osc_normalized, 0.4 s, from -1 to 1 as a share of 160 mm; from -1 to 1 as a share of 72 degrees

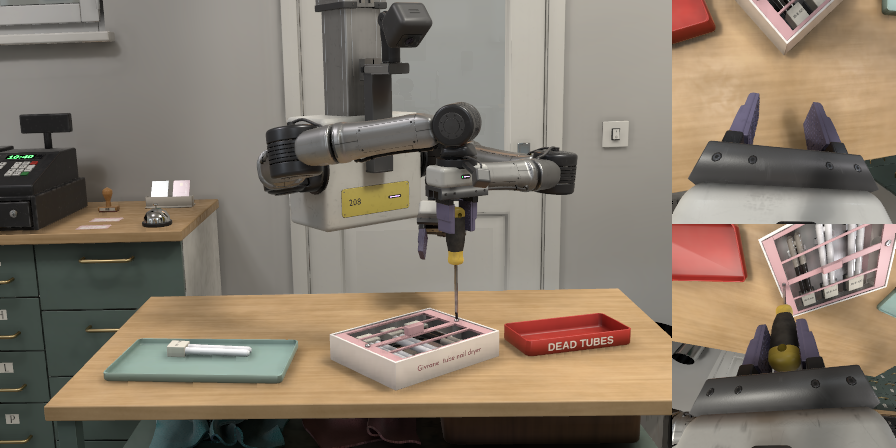R 651 -242 220, -1 0 -100, -15 -99 0, 31. L 483 -138 126, 41 -50 -76, -77 -64 1, 56. Base. Camera 1667 -1161 496, -82 54 -19, 55 83 -3

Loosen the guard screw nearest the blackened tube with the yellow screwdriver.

[-0.002, -0.005, 0.000, -0.002, -0.001, 0.648, 0.54, 0.000, 0.000, 0.000, 0.000, 0.000, 0.000, -0.20, 0.000, 0.000, 0.000]
